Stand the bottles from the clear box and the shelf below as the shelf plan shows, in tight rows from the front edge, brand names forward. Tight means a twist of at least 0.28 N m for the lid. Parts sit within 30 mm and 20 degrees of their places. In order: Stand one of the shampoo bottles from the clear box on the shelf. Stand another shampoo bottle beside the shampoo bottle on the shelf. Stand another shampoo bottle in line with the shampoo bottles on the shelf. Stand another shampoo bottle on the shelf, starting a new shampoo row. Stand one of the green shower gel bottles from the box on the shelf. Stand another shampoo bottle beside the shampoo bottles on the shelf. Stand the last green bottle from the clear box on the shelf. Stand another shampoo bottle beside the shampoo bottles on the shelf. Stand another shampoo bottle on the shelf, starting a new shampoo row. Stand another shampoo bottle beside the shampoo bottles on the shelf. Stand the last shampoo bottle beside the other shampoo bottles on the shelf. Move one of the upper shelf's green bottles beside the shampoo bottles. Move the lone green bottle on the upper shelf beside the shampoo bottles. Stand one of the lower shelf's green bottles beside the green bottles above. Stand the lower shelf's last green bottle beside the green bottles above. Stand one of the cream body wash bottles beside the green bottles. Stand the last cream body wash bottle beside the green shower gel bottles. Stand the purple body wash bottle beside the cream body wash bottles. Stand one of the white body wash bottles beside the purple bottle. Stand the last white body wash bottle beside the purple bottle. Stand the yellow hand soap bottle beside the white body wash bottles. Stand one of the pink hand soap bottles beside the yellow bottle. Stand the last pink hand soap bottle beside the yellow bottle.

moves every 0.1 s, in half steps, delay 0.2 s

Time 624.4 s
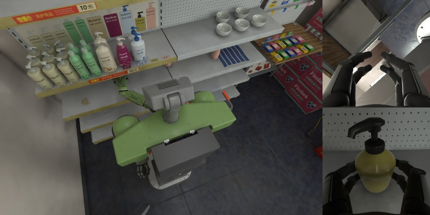C562 R409771471469538587594499534071t518455647i518542646m482543646r482455647e496743377 L466855273521519404565571528020t518518646i518482647m482482647r482518647e467776298

R536486404
R537490402
R537494402502502501500
R537494402
R537494402
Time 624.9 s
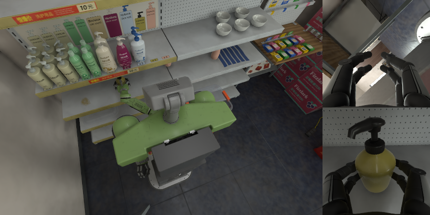C562 R417768448468538587594499534071t518456647i518542646m482543646r482455647e508758363 L466855273521519404565571528020t518518646i518482647m482482647r482518647e467776298

R536494404
R536494404
R534496404502500501500
R533494408502496501500
R527496418504486501500
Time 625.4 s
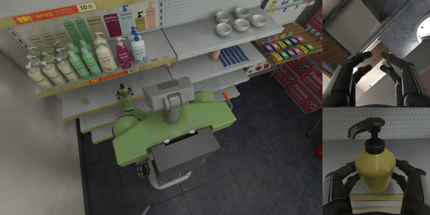C562 R426767423469538587594500534071t518456647i518542646m482543646r482455647e520765352 L466855273521519404565571528020t518518646i518482647m482482647r482518647e467776299

R523494434504476499500
R529496448503470497500
R539492462499468496500
R553488483494468494500
R564478503490468493500
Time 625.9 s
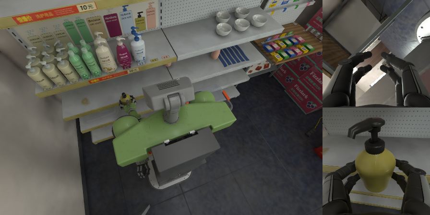C562 R433767405454537581586497551071t518456647i518542646m482543646r482455647e536770347 L466855273521519404565571528020t518518646i518482647m482482647r482518647e467776299

R563466520485470495500
R554456529483474501500
R545448531482476505500
R539442529486478506500
R536434526489478509500
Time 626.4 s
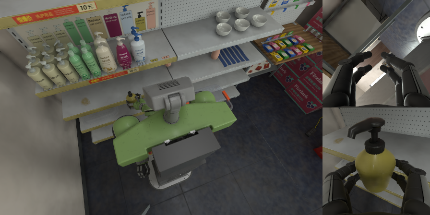C562 R447760407435547560569503572071t518456647i518542646m482543646r482455647e550769347 L466855273521519404565571528020t518518646i518482647m482482647r482518647e467776299

R535426523492476512500
R536416520495476515500
R538410518501474517500
R542404513505474516500
R545402510510474516500
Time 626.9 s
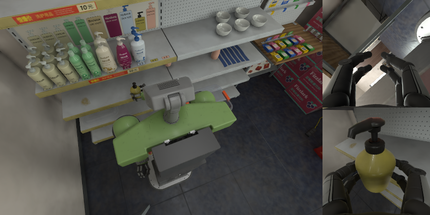C562 R456742413420544541551515585071t518456647i518542646m482543646r482455647e549765350 L466855273521519404565571528020t518518646i518482647m482482647r482518647e467776299

R553402506515474513500
R557406505518474510500
R564410503521474507500
R570414505524476503500
R575418509523480499500
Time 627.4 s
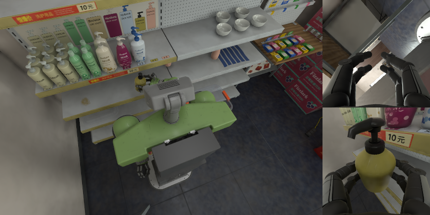C562 R469717415408530524528508596071t518456647i518542646m482543646r482455647e548758359 L466855273521519404565571528020t518518646i518482647m482482647r482518647e467776299

R580422519523482494500
R583424536518486491500e518444602
R585424558510492488500e526432611
R576428580502498488500
R562434597494502492500
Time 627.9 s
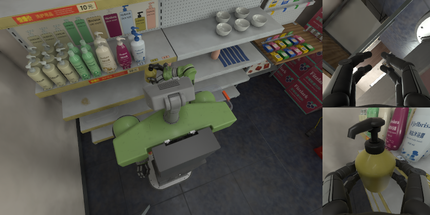C562 R490697421406530515511488599071t518455647i518542646m482543646r482455647e553745380 L466855273521519404565571528020t518518646i518482647m482482647r482518647e467776299

R541452611487506496500
R525470621484510499500
R511490612484512499500
R503502591487512500500
R498504552492508500500
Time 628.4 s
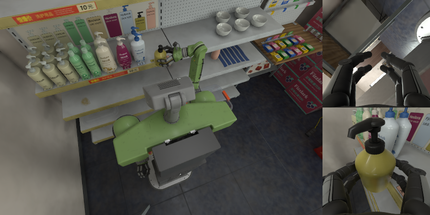C562 R503685448408537514513495599071t518456647i518542646m482543646r482455647e558725399 L466855273521519404565571528020t518518646i518482647m482482647r482518647e466776299

hold
R496498499
hold
hold
hold
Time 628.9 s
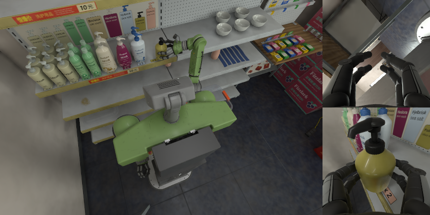C562 R503686458409538516517499598071t518456647i518542646m482543646r482455647e557724402 L466855273521519404565571528020t518518646i518482647m482482647r482518647e467776299

R498498499
R496498499
hold
hold
hold
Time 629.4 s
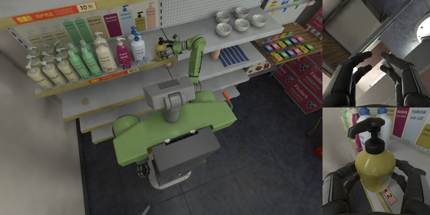C562 R502686458409538516518500598071t518456647i518542646m482543646r482455647e557724402 L466855273521519404565571528020t518518646i518482647m482482647r482518647e467776299

R495504509
R491514522
R487522534
R486524540
R484520537
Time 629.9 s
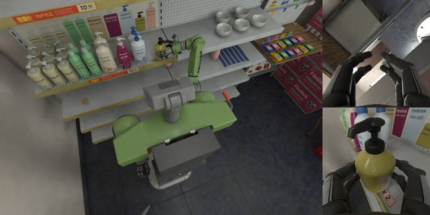C562 R501688462409538516517500598071t518456647i518542646m482543646r482455647e556724403 L466855273521519404565571528020t518518646i518482647m482482647r482518647e467776299

R486514531
R490508524
R493506517
R498506508
R500506500
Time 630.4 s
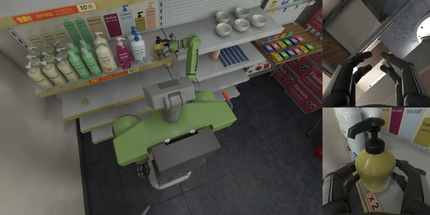C562 R497693471409538516517500598071t518456647i518542646m482543646r482455647e554724407 L466855273521519404565571528020t518518646i518482647m482482647r482518647e467776299

R501502496
hold
hold
hold
R501500498t500513499i500481498m500481498r500519498
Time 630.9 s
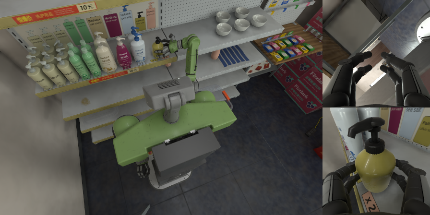C562 R497695472409538516518499598071t518456647i518542646m482543646r482455647e554725406 L466855273521519404565571528020t518518646i518482647m482482647r482518647e467776299

Rt499500500i500500501m500500501r500500501
Rt500499500i500501500m500501500r500499500
Rt500499500i500501500m500501500r500499500
Rt500499500i500501500m500501500r500499500
Rt500498500i500502500m500502500r500498500
R501500498t500492500i500510500m500509500r500492500
Rt500488500i500513500m500513500r500488500
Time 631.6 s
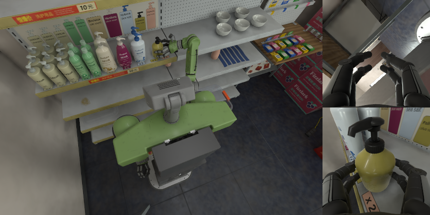C562 R497695472409538517518500598077t518452647i518545647m482545647r482452647e554725406 L466855273521519404565571528020t518518646i518482647m482482647r482518647e467776299

Rt500492500r500492500
hold
hold
hold
hold
hold
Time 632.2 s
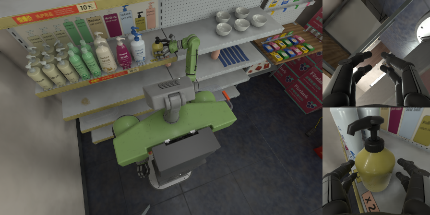C562 R497695472409538517518500598100t518442647i518558647m482558647r482442647e554725406 L466855273521519404565571528020t518518646i518482647m482482647r482518647e467776299

R499498497501508503500
R499500496502520507500
R499500491505534512500
R499500489506546514500
R497500489508550515500
R497500491506548514500
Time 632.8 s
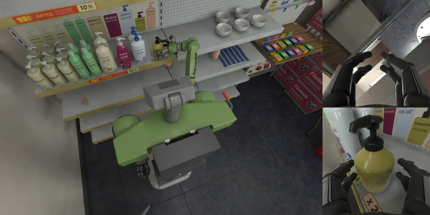C562 R497695472411532533535499594100t518442647i518558647m482558647r482442647e553735398 L466855273521519404565571528020t518518646i518482647m482482647r482518647e467776299

R496500492507546513500
R495500494506544508500
R497500495505542506500
R497498495505540504500
R497500495503540503500
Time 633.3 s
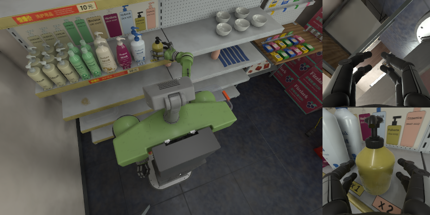C562 R496695471430521569570500571100t518442647i518558647m482558647r482442647e547746384 L466855273521519404565571528020t518518646i518482647m482482647r482518647e467776299

R495500494504538501500
R497500495502538501500
R497498497502540501500
R497500497500538500500
R497498497500532500500
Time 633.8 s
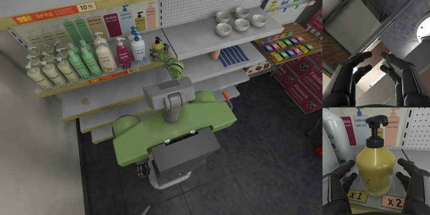C562 R496695471458517589590501543100t518442647i518558647m482558647r482442647e538750378 L466855273521519404565571528020t518518646i518482647m482482647r482518647e467776299

R499498497500522500500
hold
R503500499
hold
hold
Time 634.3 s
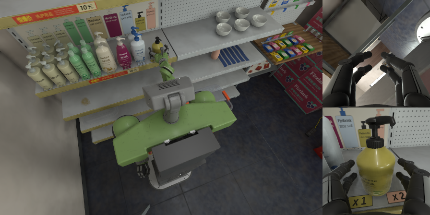C562 R496695471476517596597501524100t518442647i518558647m482558647r482442647e534749376 L466855273521519404565571528020t518518646i518482647m482482647r482518647e467776299

hold
hold
R503498497
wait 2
R503498499
hold
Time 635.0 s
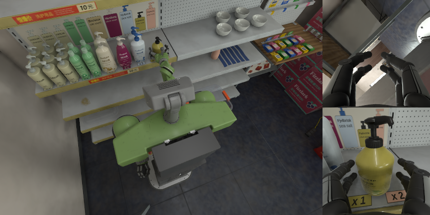C562 R496695471476517595597501524100t518442647i518558647m482558647r482442647e534749376 L466855273521519404565571528020t518518646i518482647m482482647r482518647e467776299

Rt500503500i500498500m500498500r500501500
Rt500506500i500496500m500495500r500503500
hold
Ri500496500m500495500r500504500
Ri500496500m500495500r500504500
Ri500496500m500495500
Rt500502500i500496500m500495500r500504500
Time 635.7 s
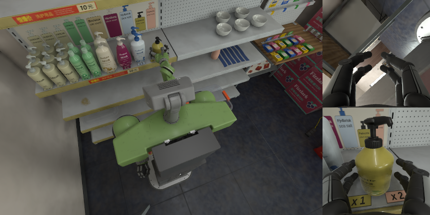C562 R496695471476517595597501524089t518448647i518553647m482552647r482446647e534749376 L466855273521519404565571528020t518518646i518482647m482482647r482518647e467776299

Rt500503500i500496500m500495500r500504500
Rt500503500i500496500m500495500r500504500
Rt500503500i500496500m500495500r500504500
Rt500503500i500496500m500495500r500504500
Rt500503500i500496500m500495500r500499500
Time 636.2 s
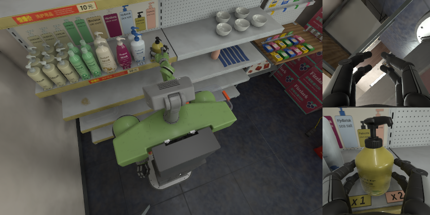C562 R496695471476517595597501524081t518451647i518547647m482545647r482451647e534749376 L466855273521519404565571528020t518518646i518482647m482482647r482518647e467776299

Rt500499500i500496500m500500499
Ri500495500m500501500
Ri500495500
Rt500502500i500499500m500498500r500501500
Rt500512499i500486498m500484498r500515499
Rt500522498i500472494m500470495r500530496
Rt500528496i500462490m500463491r500538493
Rm500463491
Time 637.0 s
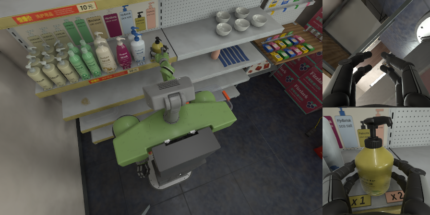C562 R496695471476517595597501524073t518453646i518542647m482542646r482452647e534749376 L466855273521519404565571528020t518518646i518482647m482482647r482518647e467776299

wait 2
R501488496
R502472494e484492524
R509440486502496501500
R517418478501488503500
R521416465497478501500
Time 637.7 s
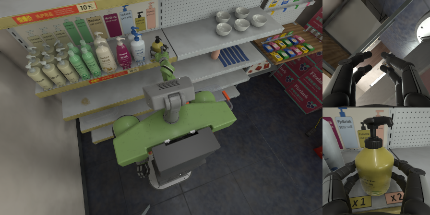C562 R497690470475518595597500525071t518454646i518541646m482542646r482453647e532747380 L466855273521519404565571528020t518518646i518482647m482482647r482518647e467776298

R522436457492472498500
R520464456489466495500
R516494463486462491500
R516512469488460492500
R517520472491458495500
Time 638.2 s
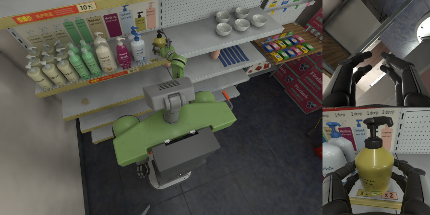C562 R501678460452526584587500549071t518454646i518541646m482542646r482453647e539735385 L466855273521519404565571528020t518518646i518482647m482482647r482518647e467776298

R522526476499456502500
R525530481506454508500
R525532487510456514500
R521530492512462514500
R514520494509478511500
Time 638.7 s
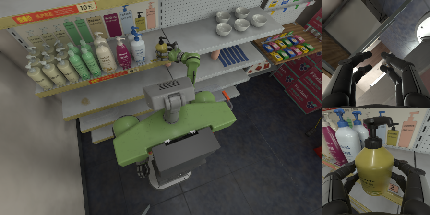C562 R505685454423523560561501579071t518454646i518541646m482542646r482453647e554739383 L466855273521519404565571528020t518518646i518482647m482482647r482518647e467776298

hold
hold
hold
hold
hold
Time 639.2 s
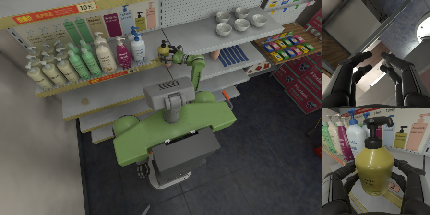C562 R507688454417517553554500584071t518454646i518541646m482542646r482453647e557743382 L466855273521519404565571528020t518518646i518482647m482482647r482518647e467776298

R487502507
R472506514
R460510521500502500500
R453512523
R451512524500502500500
R452512525
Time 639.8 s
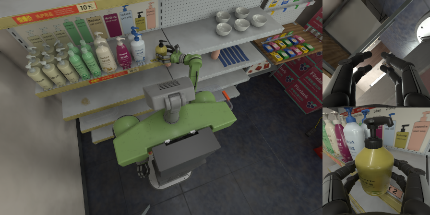C562 R501690458417518553554500584071t518454646i518541646m482542646r482453647e553744384 L466855273521519404565571528020t518518646i518482647m482482647r482518647e467776298

R459510523500502500500
R465508518
R472506514
R482506509
R491506503
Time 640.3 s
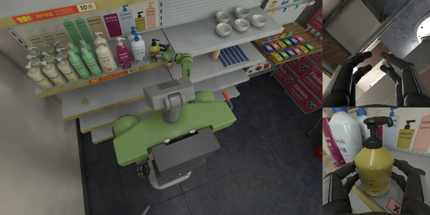C562 R489693464418518554555500584071t518454646i518541646m482542646r482453647e548744386 L466855273521519404565571528020t518518646i518482647m482482647r482518647e467776298

R498506499
hold
hold
R501502498t500513499i500481497m500481498r500519499
Rt499500500i500499500m500499500r500500501
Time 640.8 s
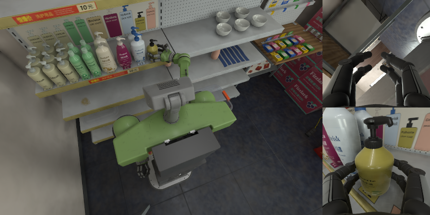C562 R487695466418518554555500583072t518453646i518541646m482542646r482453646e547745386 L466855273521519404565571528020t518518646i518482647m482482647r482518647e467776298

Rt500499500i500501500m500501500r500499500
Rt500499500i500501500m500501500r500499500
Rt500498500i500501500m500501500r500499500
Rt500498500i500502500m500502500r500498500
Rt500496500i500504500m500504500r500496500
Rt500498500i500503500m500503500r500497500
Rt500501500i500505500m500505500r500499500
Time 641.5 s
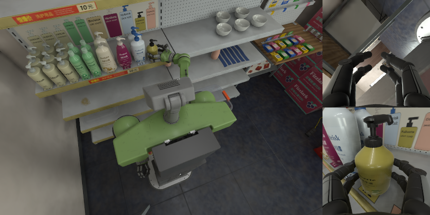C562 R487695466418518554555500583079t518450646i518544647m482545646r482450647e547745385 L466855273521519404565571528020t518518646i518482647m482482647r482518647e467776298

Rr500502500
R509496492
R522496484
R537494474
R549494465t501500500
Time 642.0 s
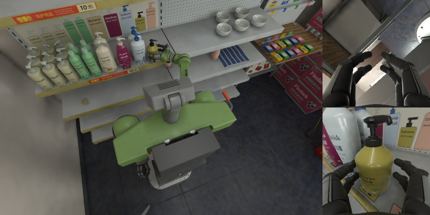C562 R489695464418518554555500583084t518450646i518550647m482550646r482449647e548745385 L466855273521519404565571528020t518518646i518482647m482482647r482518647e467776298

R564492455500500500500
R579492447
R596488446496506501500
R612486457492516500500
R623492475488526498500
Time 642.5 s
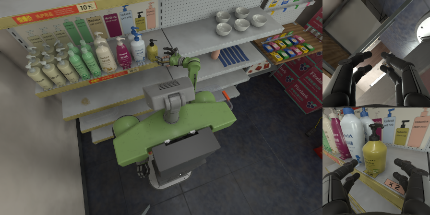C562 R508693453419518556557501582084t519450646i518550647m482550646r482449647e556747377 L466855273521519404565571528020t518518646i518482647m482482647r482518647e467776298

R626506491485534495500
R625520501482540492500
R623528507480542492500
R622536513478546491500
R621544517478548491500
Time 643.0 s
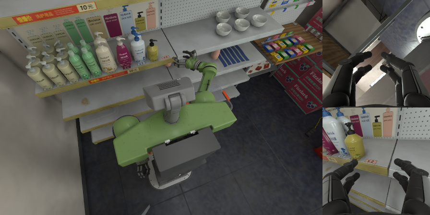C562 R540696451440530574579508561084t519450646i518550647m482550646r482449647e564744369 L466855273521519404565571528020t518518646i518482647m482482647r482518647e467776298

R618550518480548492500
R616552517481548494500
R612558518480550496500
R609566519482550498500
R606572523485552502500
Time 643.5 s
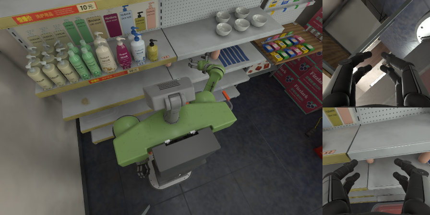C562 R572710456475547585597512522084t519450646i518550647m482550646r482449647e566744366 L466855273521519404565571528020t518518646i518482647m482482647r482518647e467776298

R604574528489552503500
R601574533493554502500
R599574537498554499500
R597576539503552497500
R596574540507550492500
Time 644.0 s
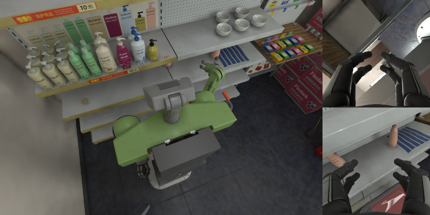C562 R600729464513555583596514476084t519450646i518550647m482550646r482449647e566751366 L466855273521519404565571528020t518518646i518482647m482482647r482518647e467776298

R594574540508548488500
R591576539509544484500
R584582541508540481500
R574588544507536479500
R558588543505528478500
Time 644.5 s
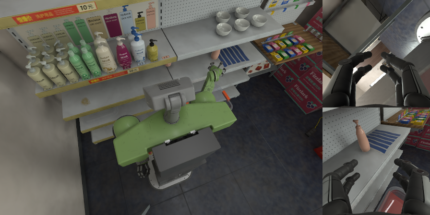C562 R625749474549547573580509441084t519450646i518550647m482550646r482450647e566759369 L466855273521519404565571528020t518518646i518482647m482482647r482518647e467776298

R538582539504518480500
R522558530502510486500
R508528515
hold
hold
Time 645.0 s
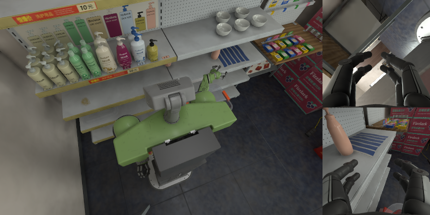C562 R635766483565538566571500429084t519450646i518550647m482550646r482450647e566763373 L466855273521519404565571528020t518518646i518482647m482482647r482518647e467776298

hold
B504501500
B515503500
B531507500
B544510500
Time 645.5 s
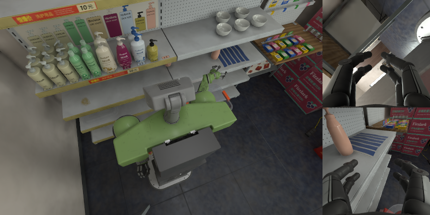C562 R634765483565538566571501430084t519450646i518550647m482550646r482450647e565763375 L465855274521519404565571528020t518518646i518482647m482482647r482518647e465776300

B551511500
B550511500
B543509500
B530506500
B514503500
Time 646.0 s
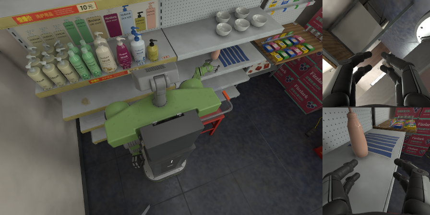C562 R620766506565538566571500429084t519450646i518550647m482550646r482449647e551763395 L451855296521518404565571528020t518518646i518482647m482482647r482518647e452776321

hold
hold
hold
hold
hold
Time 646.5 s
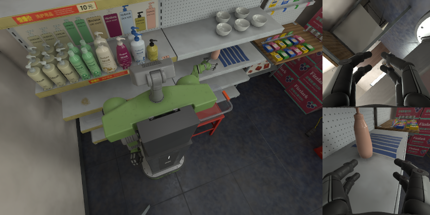C562 R619765507565538566571501429084t519450646i518550647m482550646r482450647e550763398 L450855298521519404565571528020t518518646i518482647m482482647r482518647e450776324

hold
hold
hold
hold
hold
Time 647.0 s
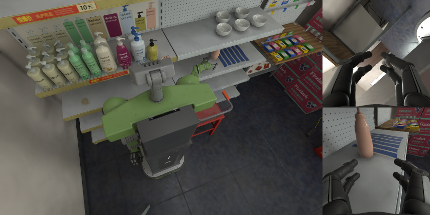C562 R619766508565538566571500429084t519450646i518550647m482550646r482449647e549763398 L450855298521519404565571528020t518518646i518482647m482482647r482518647e450776324

R491498529t500497500i500504500m500503500r500497500
R484496558
R479494573501502498500i500503500
R481496567
R487496542
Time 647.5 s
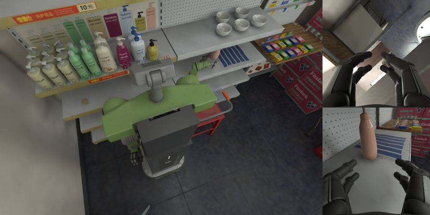C562 R616766518566538565570500429090t519447646i518553647m482553646r482447647e550760406 L450855298521519404565571528020t518518646i518482647m482482647r482518647e450776324

R494496513
hold
hold
hold
hold
